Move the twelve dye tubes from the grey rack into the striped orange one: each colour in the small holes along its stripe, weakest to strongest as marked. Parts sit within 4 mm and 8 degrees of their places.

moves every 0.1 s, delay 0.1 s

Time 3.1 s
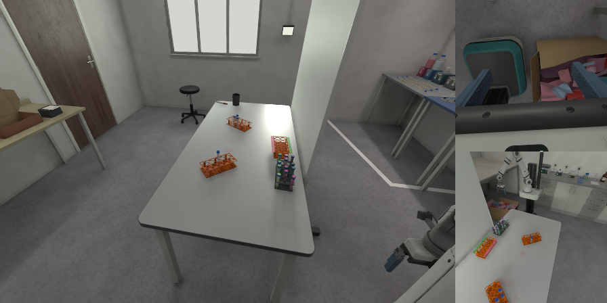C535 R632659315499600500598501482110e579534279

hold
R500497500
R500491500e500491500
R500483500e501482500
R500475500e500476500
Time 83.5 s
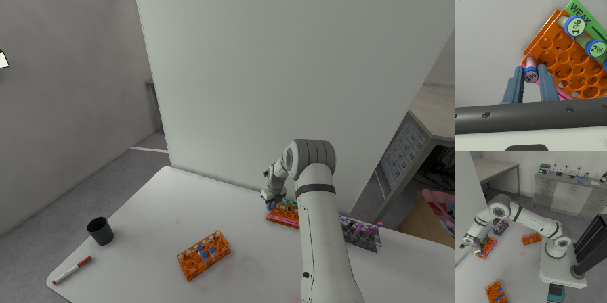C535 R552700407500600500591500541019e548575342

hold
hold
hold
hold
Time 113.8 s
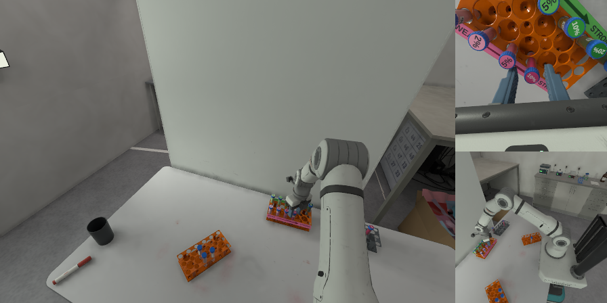C535 R579700398500600500591500541036e564573338

R502482499
R508469497
R519464495
R535469491
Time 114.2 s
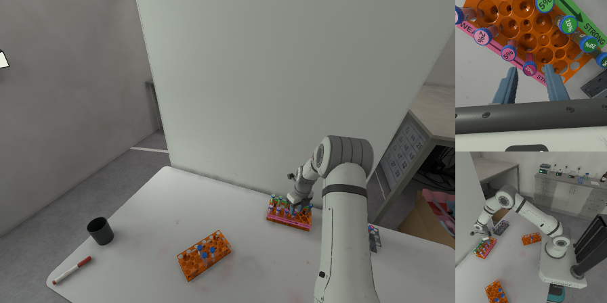C535 R580694398500600500591500541036e564568335

R548481489500501500500
R555491487
R556497486500502500500
R556500486
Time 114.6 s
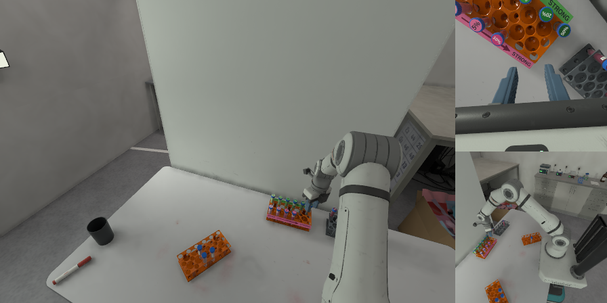C535 R597685394500600500592500540036e572564329

R557500486500502499500
R557500486
R557500486
R557500487500501500500
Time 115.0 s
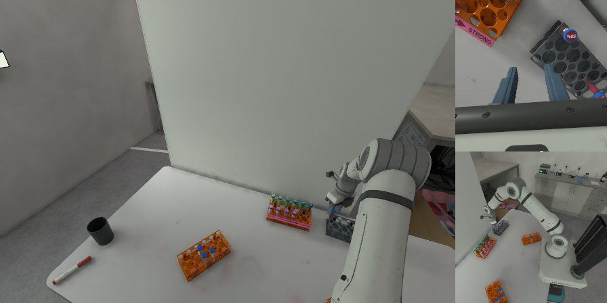C535 R619685388500600500593500538036e584567326

R557500486500502500500
R556501486
R554504486500502499500
R548509488
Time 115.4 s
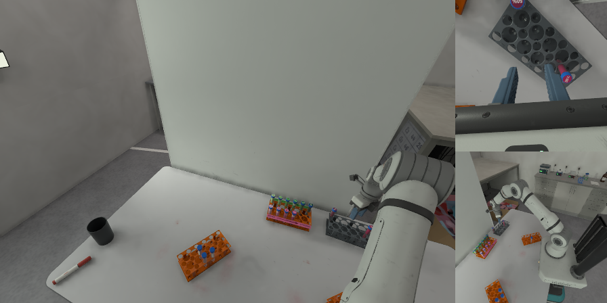C535 R642685383499600500593500536036e596573322

R538514491
R523516495500501500500
R511514497
hold
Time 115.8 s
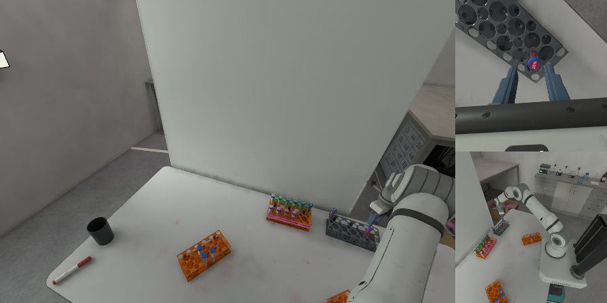C535 R658690379500600500594500534036e604582321

R500502500
hold
hold
R500506499
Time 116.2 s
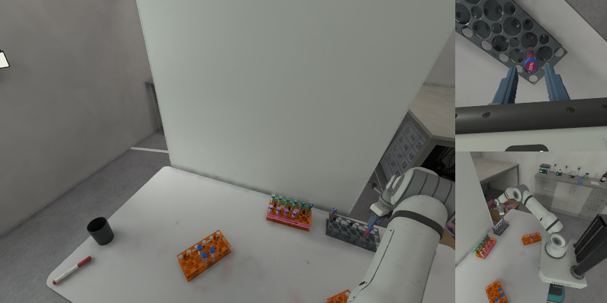C535 R659692379500600500594500534036e605584321

R500512499
R500517499
R500517500
R500514500
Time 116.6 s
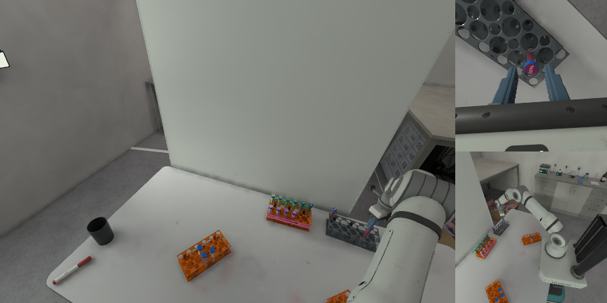C535 R659696379500600500594500534036e606586322

R500510500
hold
R500502500
hold
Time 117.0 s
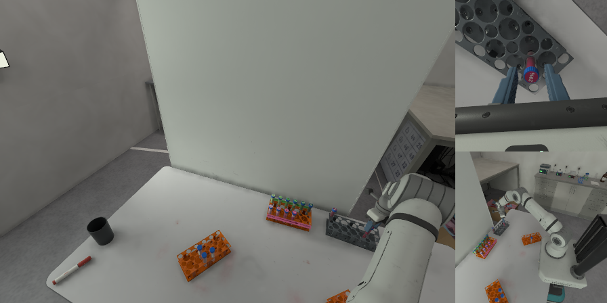C535 R659700379500600500594500534036e607589323

hold
R500499500500500500479
hold
hold
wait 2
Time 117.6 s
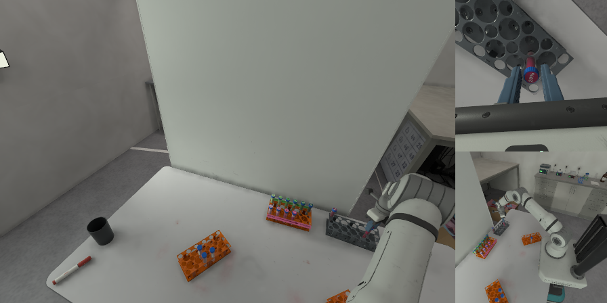C535 R659700379500600500594500534022e607589323

hold
R500497500
R500491500500500500495
R500481500
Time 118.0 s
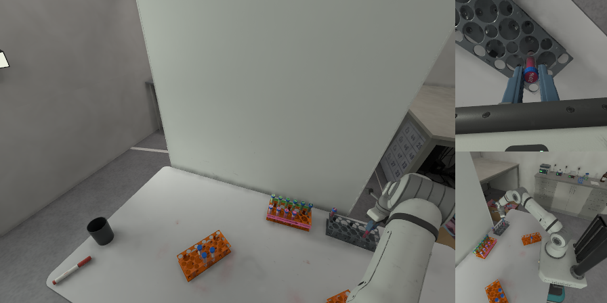C535 R659700379500600500594500534019e607589323

R500470499
R499459499
R498451500
R491449502
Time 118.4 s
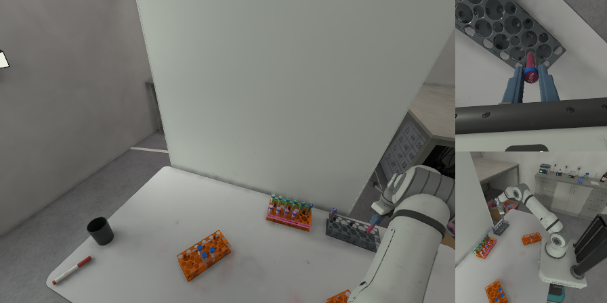C535 R658687379500600501594500534019e605582321

R479453505
R464464508499499500500
R453478511499498500500
R448490512
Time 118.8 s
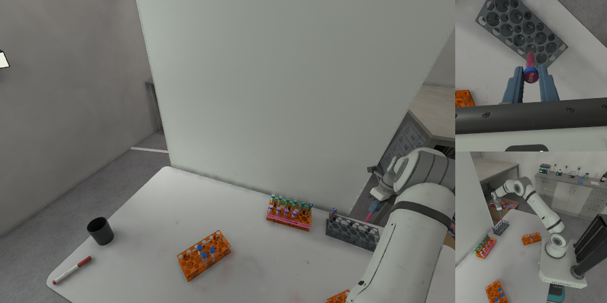C535 R649670381500600500594500535019e597569318

R446496513500498500500
R445499512
R445500512500498501500
R445500512
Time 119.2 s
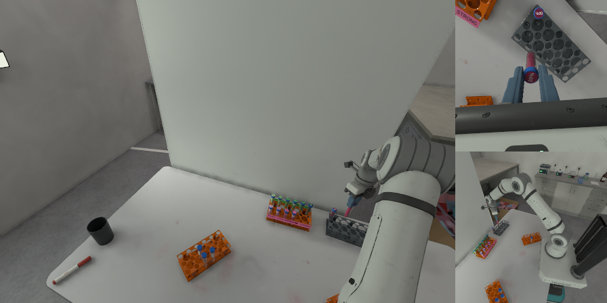C535 R627668386501600500593499537019e586561320

R446500513500498501500
R445500513
R445501513500498500500
R449504512
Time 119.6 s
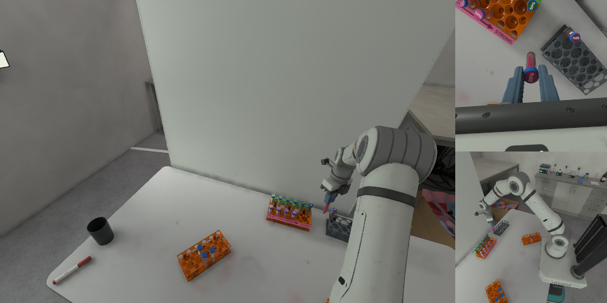C535 R605669391500600500592500539019e575557322

R455508510
R467512507500499501500
R481515504
R492512501
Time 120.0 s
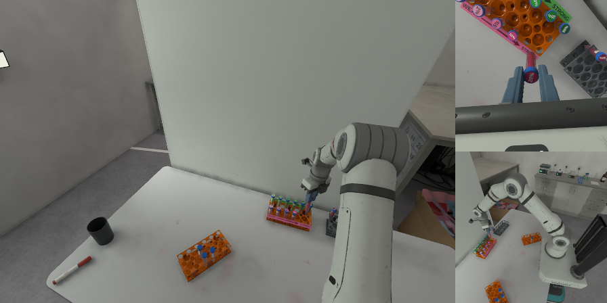C535 R589672395500600499591500541019e566556325

R498506501
hold
hold
hold
R500508500
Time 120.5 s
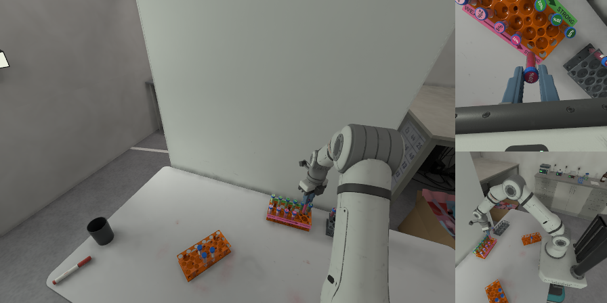C535 R587675395500600499591500541019e566558326

R500517500
R500528501
R500534501
R500537500
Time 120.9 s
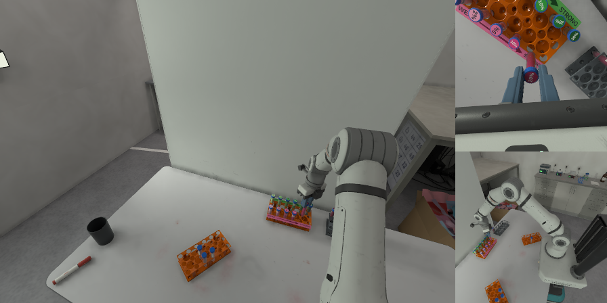C535 R588682395500600499591501541019e566561329

R500536500
R500531500
R500526499
R500518500
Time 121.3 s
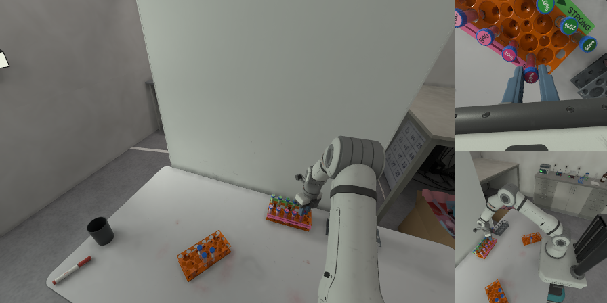C535 R587696395500600499591501541019e568569334

R500511500
R500505500
hold
hold
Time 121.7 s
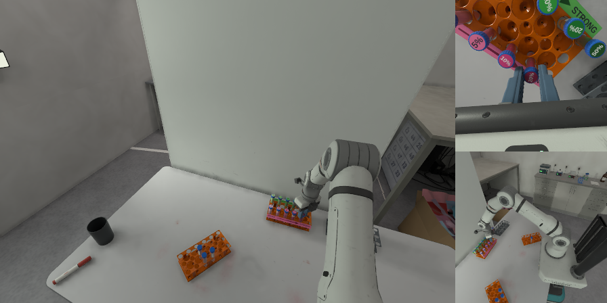C535 R588700396500600500591500541019e569573337

hold
hold
hold
hold
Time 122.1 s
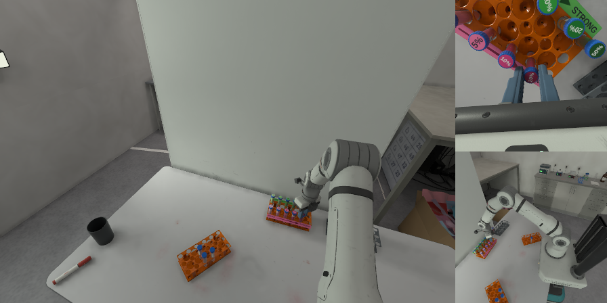C535 R588700395500600500591500541019e569573337

R500501500500500500517
hold
hold
hold
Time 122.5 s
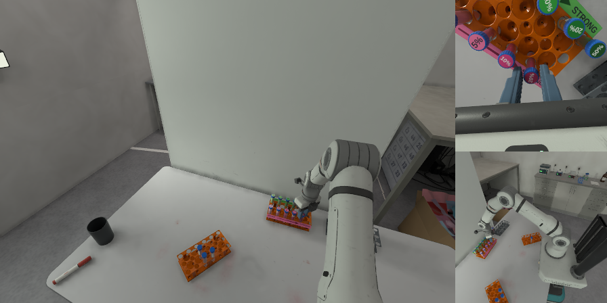C535 R588700395500600500591500541028e569573337

hold
R500495499
R500489500
R502479500
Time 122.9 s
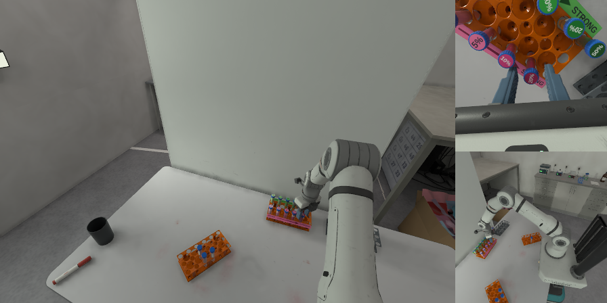C535 R587700395500600500591500541036e569572336

R506468501
R519466503502501500500
R535472507504502501500
R548483509506502502500
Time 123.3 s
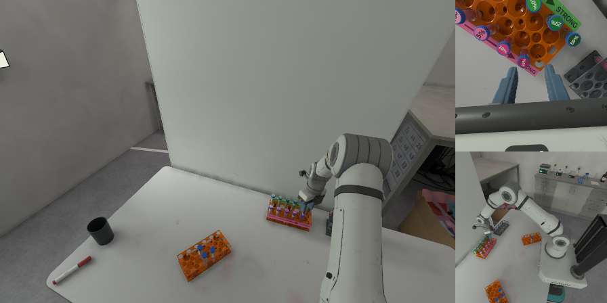C535 R593688396500600501592500540036e569566332

R553492510506502503500
R553498510506502503500
R553501510506503502500
R549507509506503502500
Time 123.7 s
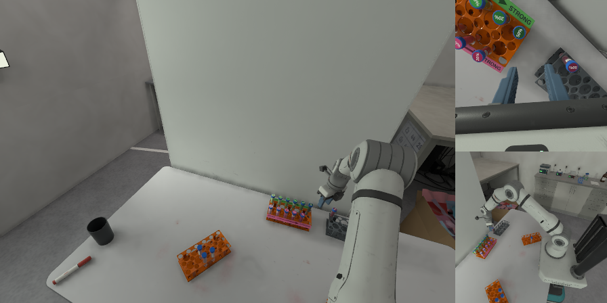C535 R613685401496599510593500537036e580569330

R542512507506502502500
R529515505505501501500
R516515503503501500500
R505511502502501500500
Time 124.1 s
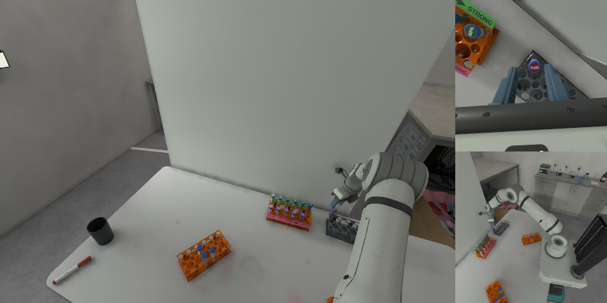C535 R628690403494598517594500535036e590578329

hold
hold
R500499499
hold
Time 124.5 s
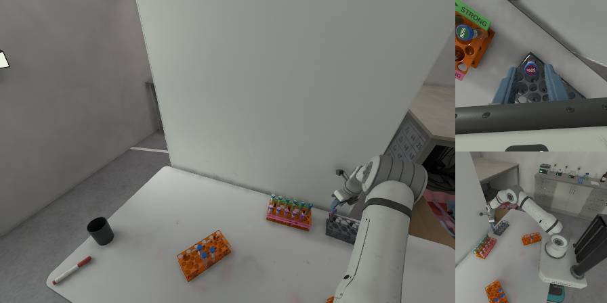C535 R629692404494598518594500534036e592580330

R500501500
R500506499
R500512499
R500517499
R500517500
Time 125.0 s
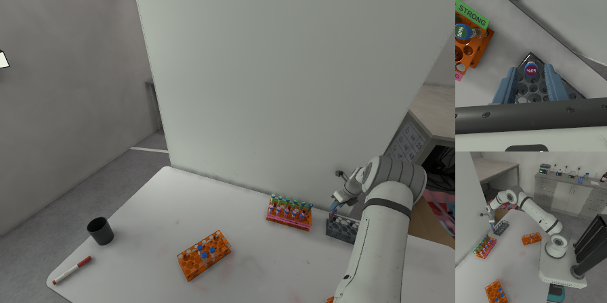C535 R629694403494598518594500534036e592581330

R500514499
R500509500
R500505499
R499502500
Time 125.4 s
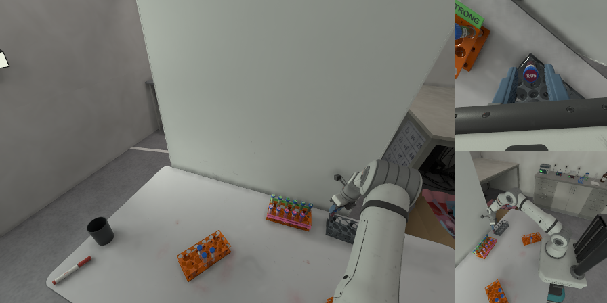C535 R629700403494598518594500534036e593584331

hold
hold
R500500499500500500479
hold
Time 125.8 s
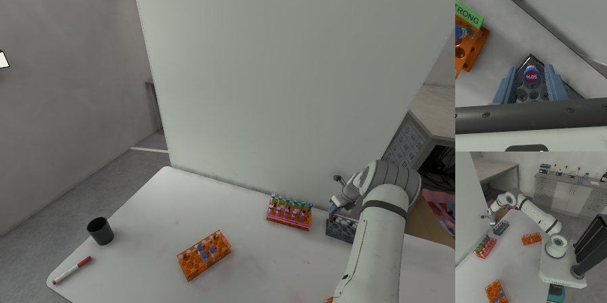C535 R628700403494598518594500534036e593585332

hold
R500499500
hold
hold
R500500500500500500495
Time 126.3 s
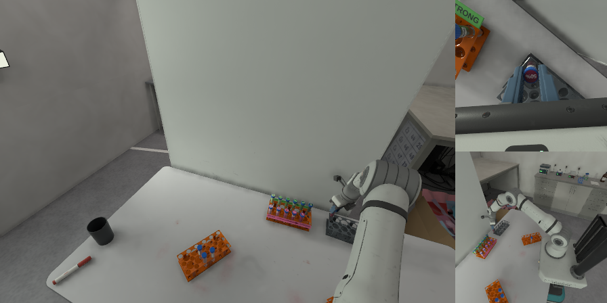C535 R629700403494598518594500534019e593585332

R500496500
R500489500
R500476500
R500464500
R499452500
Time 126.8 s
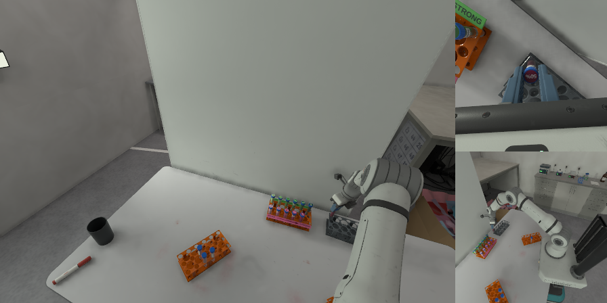C535 R628696403494598518594500534019e592582331

R496444499
R485447495499499500500
R469456490499498500500
R455472485500497500500
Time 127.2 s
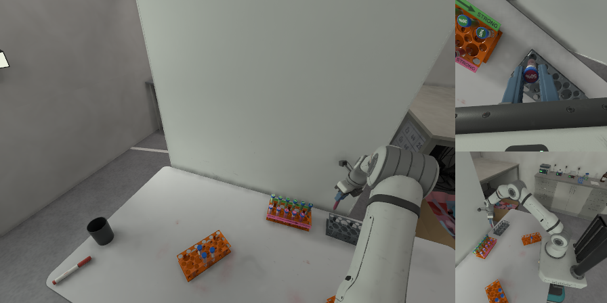C535 R626676403494598518594500534019e588569325

R446486483500496501500
R446499482500496501500
R451507484499497501500
R463512488500498500500
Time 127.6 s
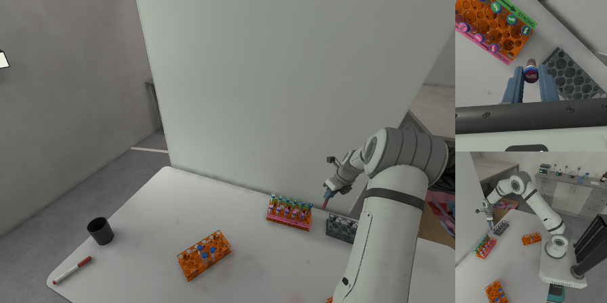C535 R607669396493598518592500539019e577556320

R478515492500498500500
R491512496
R497507499
hold
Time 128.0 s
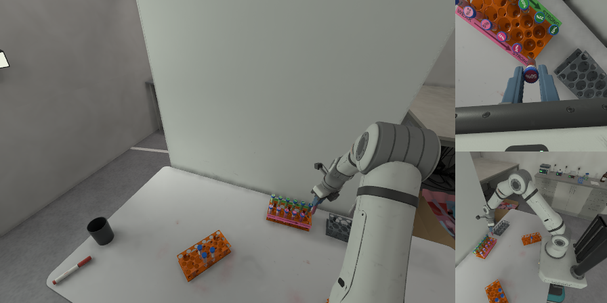C535 R596674392492598517591500541019e572554320

hold
hold
R501508500
R500517500
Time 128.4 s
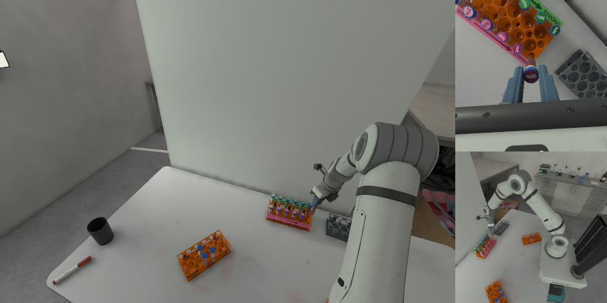C535 R596674393492598517591500541019e572554320

R500528500
R499534500
R500537499
R500536499
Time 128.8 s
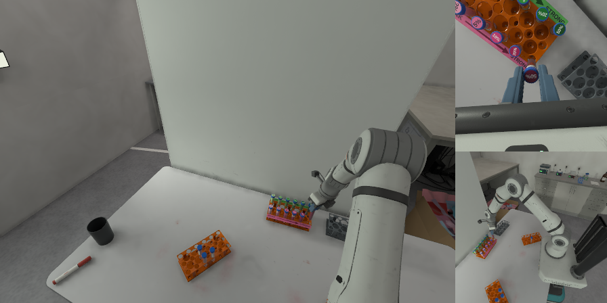C535 R596686393492598517591500541019e574559324

R500532500
R500526500
R500518500
R500511500
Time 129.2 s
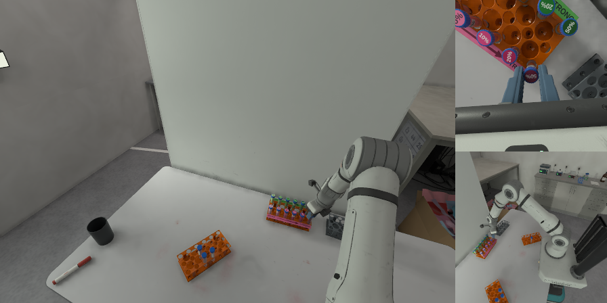C535 R596698392492598517591500541019e577567330

R500505500
hold
hold
R500500499500500500517
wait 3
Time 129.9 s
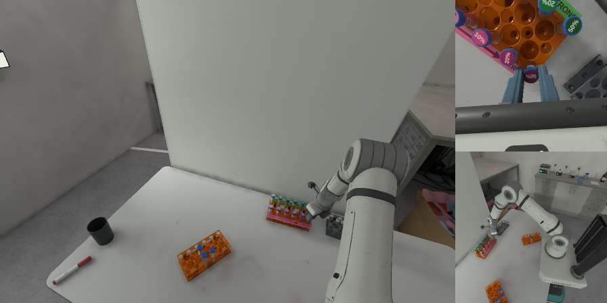C535 R596700392492598517591500541019e577569331

hold
hold
hold
hold
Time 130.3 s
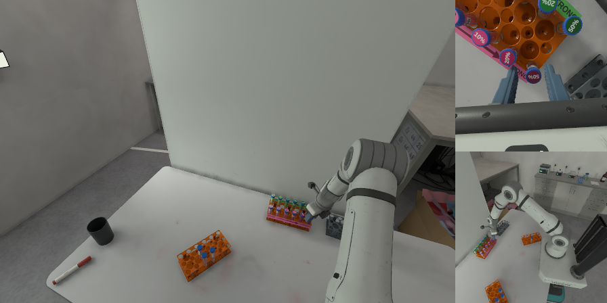C535 R596701392492598517591500541036e577569331

R500498500
R500492500
R501483500
R505468498
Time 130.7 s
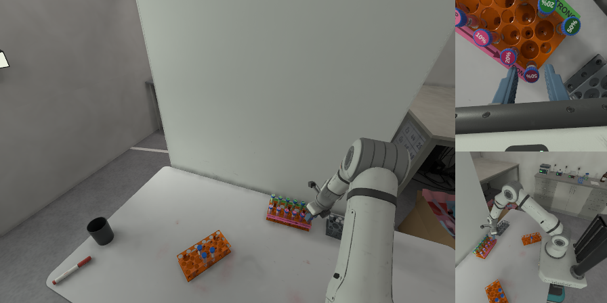C535 R596699392492598517591500541036e577568330

R511458495
R524455488
R536461481
R542469478
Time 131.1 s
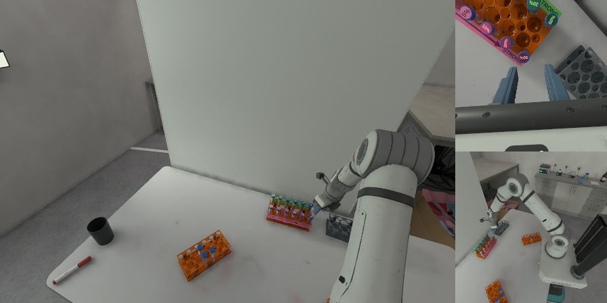C535 R603683389492598518591500541036e577559323

R540476480
R530483485
R520489490
R510494495
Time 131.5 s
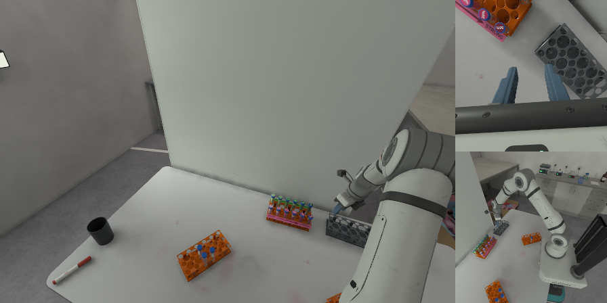C535 R617674382492598518591500541036e583555315

hold
hold
hold
hold
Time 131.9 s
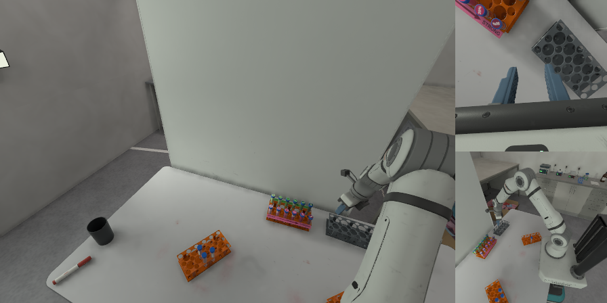C535 R618673381492598517591500541036e583554314

hold
hold
hold
hold
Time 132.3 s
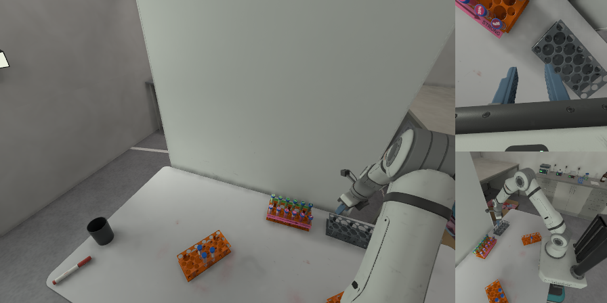C535 R618673381492598517591500541036e583554314

hold
hold
hold
hold
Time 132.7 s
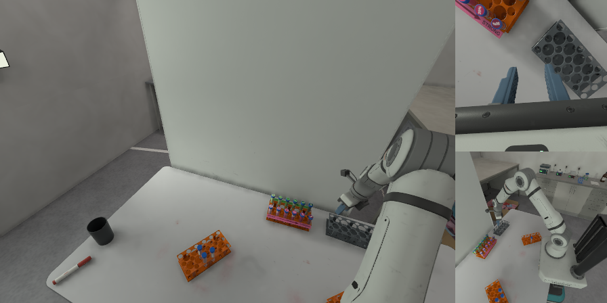C535 R618673381492598517591500541036e583554314

done
